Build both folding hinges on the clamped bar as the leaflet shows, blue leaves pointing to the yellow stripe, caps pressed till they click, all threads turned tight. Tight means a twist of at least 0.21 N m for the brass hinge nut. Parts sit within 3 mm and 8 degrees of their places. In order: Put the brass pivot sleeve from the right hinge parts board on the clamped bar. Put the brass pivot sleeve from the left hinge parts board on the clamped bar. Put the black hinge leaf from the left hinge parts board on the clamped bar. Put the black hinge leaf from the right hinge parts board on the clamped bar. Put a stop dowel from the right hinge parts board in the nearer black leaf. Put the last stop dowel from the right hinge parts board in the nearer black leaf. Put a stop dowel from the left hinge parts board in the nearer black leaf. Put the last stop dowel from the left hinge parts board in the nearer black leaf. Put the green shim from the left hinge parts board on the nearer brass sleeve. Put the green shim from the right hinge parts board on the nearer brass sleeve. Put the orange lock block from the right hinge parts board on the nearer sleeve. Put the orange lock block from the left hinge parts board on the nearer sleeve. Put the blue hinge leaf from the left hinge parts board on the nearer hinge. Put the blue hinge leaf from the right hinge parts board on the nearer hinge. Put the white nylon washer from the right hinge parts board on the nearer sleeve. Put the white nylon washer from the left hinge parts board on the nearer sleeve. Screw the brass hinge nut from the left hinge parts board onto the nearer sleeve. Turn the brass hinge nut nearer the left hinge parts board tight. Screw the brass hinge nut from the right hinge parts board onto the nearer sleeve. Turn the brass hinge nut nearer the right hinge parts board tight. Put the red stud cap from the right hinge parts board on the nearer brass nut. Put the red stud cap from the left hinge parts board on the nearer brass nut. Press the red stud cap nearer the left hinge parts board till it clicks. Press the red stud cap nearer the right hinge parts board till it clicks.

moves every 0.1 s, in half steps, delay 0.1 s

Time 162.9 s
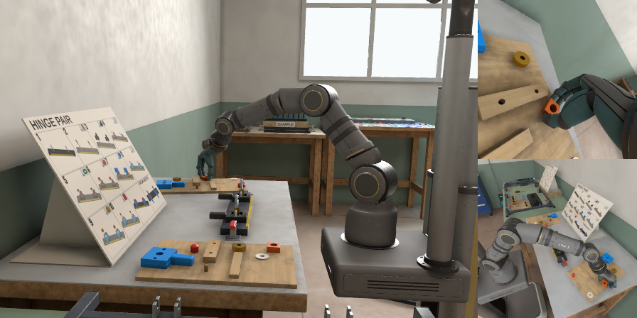C510 R473578615500600500441500581025t513519605i520556605m505557605e555511555

Rt500503499i500498499m500499499
Rt500510497i499496498m500497498
R500494500t501517495i499494498m500495497
R500484500500498500500t501518495i499493498m500493497
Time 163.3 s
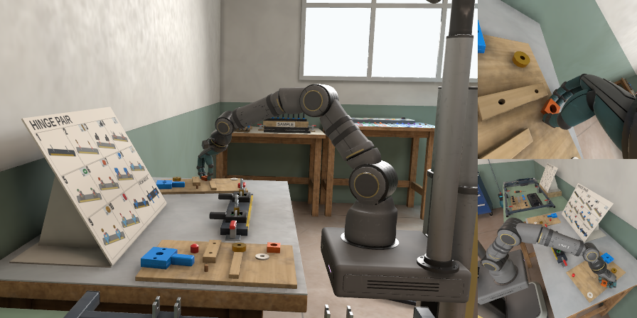C510 R473578615500600500441500581022t513520604i520555605m505555605e555511555

R503464493500492500500i499492498
R508446482500484500500
R521430450500472500500t502515496
R536428416500464500500
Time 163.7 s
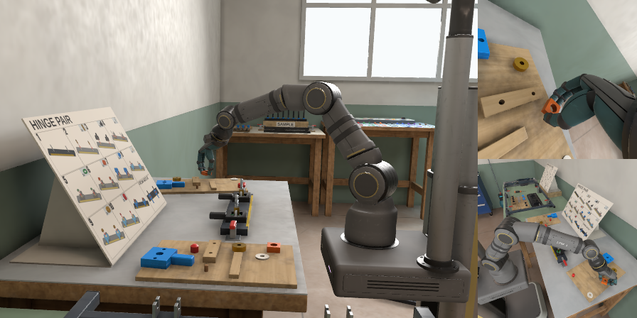C510 R474572614500600500437500577021t513522604i520555605m506555605e557510555

R548434386500458500500
R555448373500454500500
R557462364500454498500
R557474362500454498500
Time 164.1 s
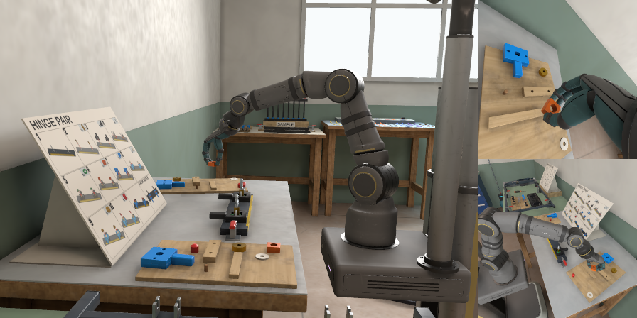C510 R481562596499600500420499560021t513521604i520555605m506555605e570501546

R559480361500454498500
R559486361498454498500
R560488359498454498500
R559492361498454498500
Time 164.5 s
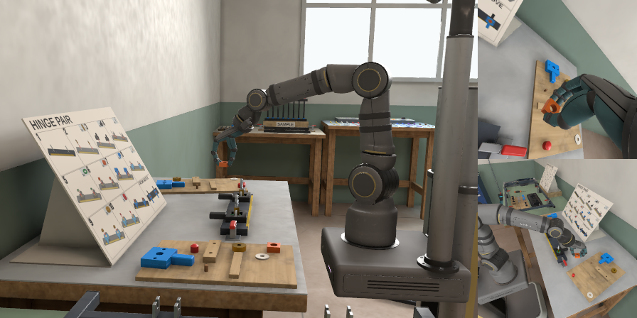C510 R491558573500600501407499538021t513521604i520555605m506555605e584497533

R553498373498458498500e573508440
R546502389498462500500
R536508414498470498500
R526510435498478498500
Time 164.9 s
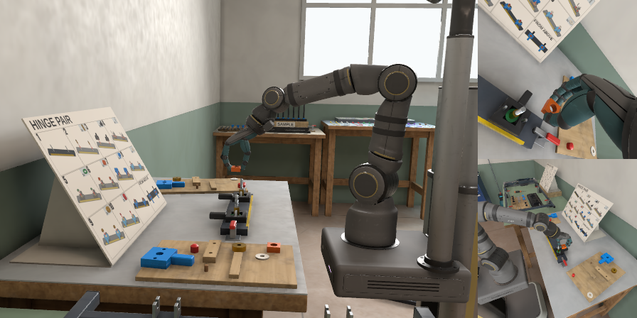C510 R500558552500600501401500515021t513521604i520555605m506555605e596498522

R515514460498486498500
R507512478498492500500
R503508493500496500500
R500504498
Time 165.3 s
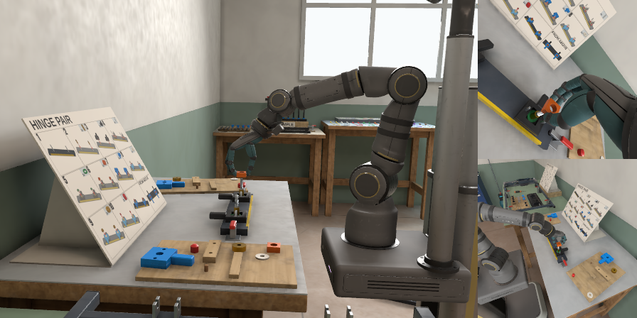C510 R502560545500600500400500507021t513521604i520555605m506555605e601499520

R500502500
hold
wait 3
R498502500500502500500
R498506500500504500500
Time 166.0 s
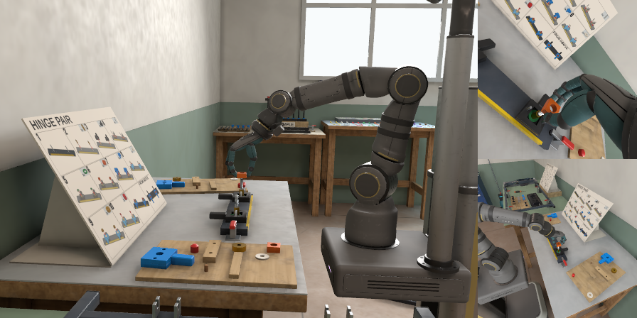C510 R503560545500600500400500506021t513521604i520555605m506555605e601499520

R500510500
R500512502
R500514502
R498514502
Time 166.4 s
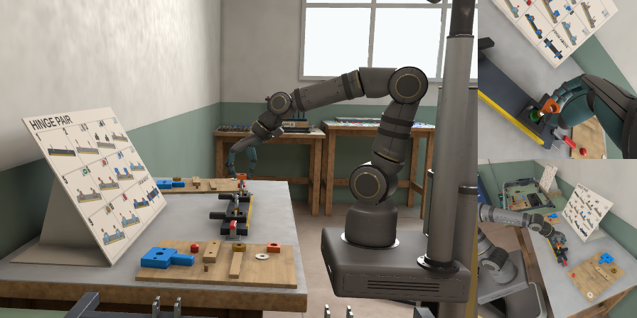C510 R503562545500600500400500508021t513521604i520555605m506555605e601499520

R498516500
R498516500
R500516500
R498514502
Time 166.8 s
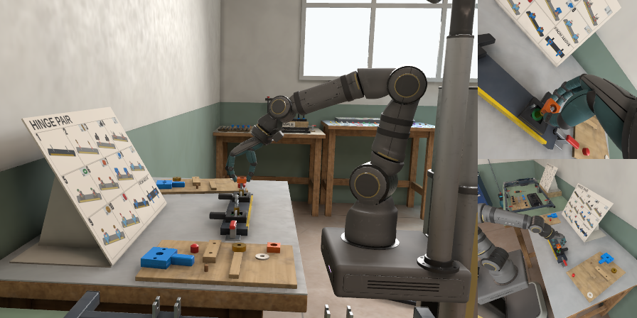C510 R503564545500600500400500508021t513521604i520555605m506555605e601499520

R498514502
R498514502
R500514500
R500514500
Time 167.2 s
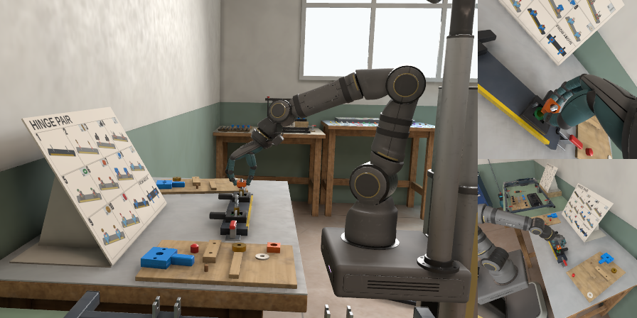C510 R503567545500600500400500508021t513521604i520555605m506555605e600499521

R500514500
R498516502
R498516502
R498516502
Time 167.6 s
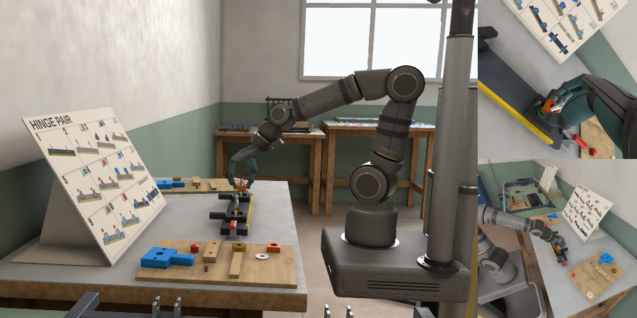C510 R503569545500600500400500508021t513521604i520555605m506555605e600498522

R498500500
hold
hold
hold
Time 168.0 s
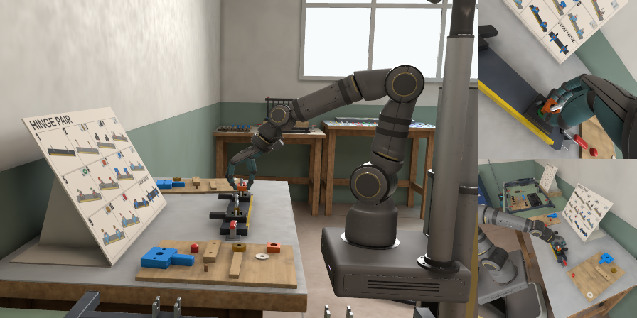C510 R503569545500600500400500508021t513521604i520554605m506555604e600498522

hold
hold
hold
R498498502498500498500
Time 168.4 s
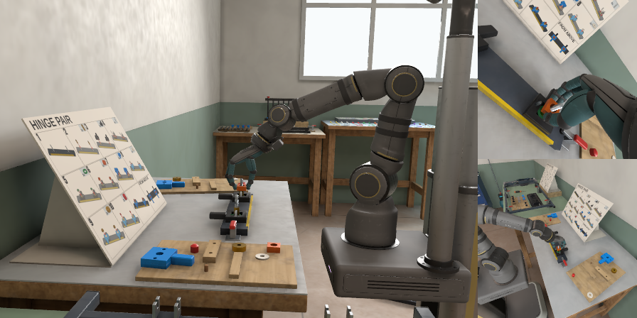C510 R503569545500600500400500508021t513521604i520554605m506555604e599498522

R497496503496498499500
R497498503496498499500
hold
R498504500
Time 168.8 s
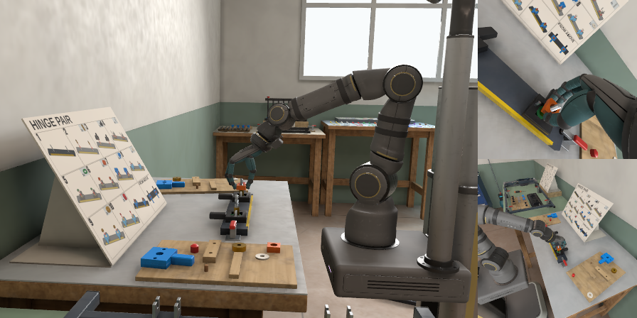C510 R502569545500600498400501507021t513521604i520554605m506555604e599498522

R500506500
R500510502
R500512502
R498514502
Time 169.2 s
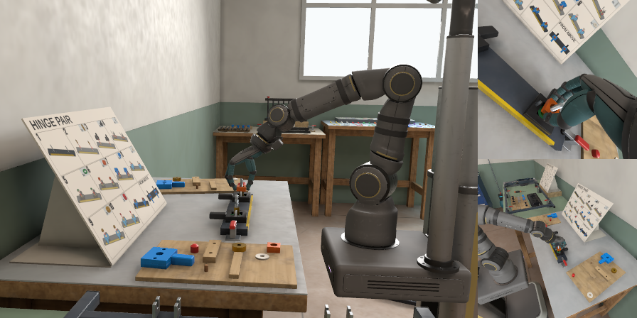C510 R502570545500600498400501507021t513521604i520554605m506555604e599498523

R500516502
R500516502
R500514502
R498510500
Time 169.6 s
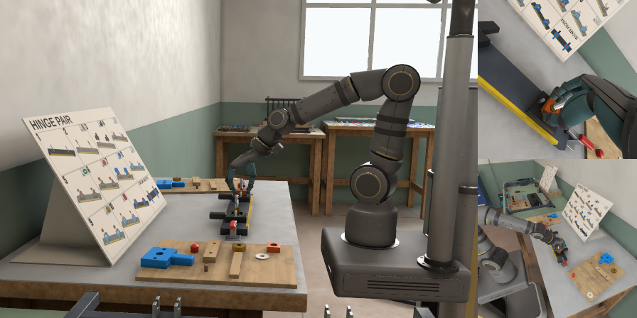C510 R503573545501600498400501507021t513521604i520554605m506555604e598498523

hold
hold
R498500500
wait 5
Rt501510498i499495499m499496499
R498498502t500502500i500499500m500499500
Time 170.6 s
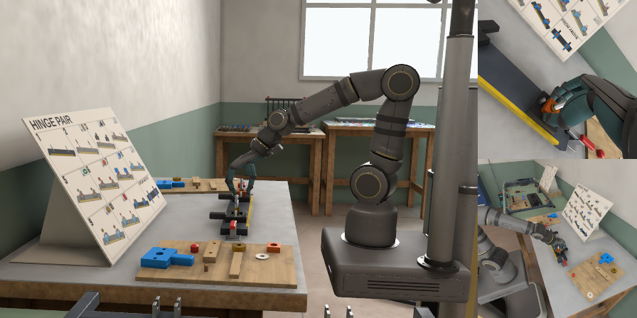C510 R502573545500600498400501507021t513521604i520554605m506555604e598498524

Rt500499500i500501500m500501500
Rt500499500i500502500m500502500
R500498500t500498500i500502500m500502500
R500496500t500498500i500503500m500503500
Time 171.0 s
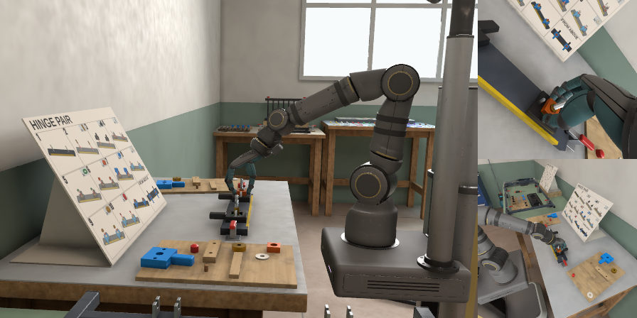C510 R502573545500600498400501507025t513519604i520556605m505557605e598498524

Rt500496500i500506500m500505500
Rt500497500m500505500
Rt500498500
hold
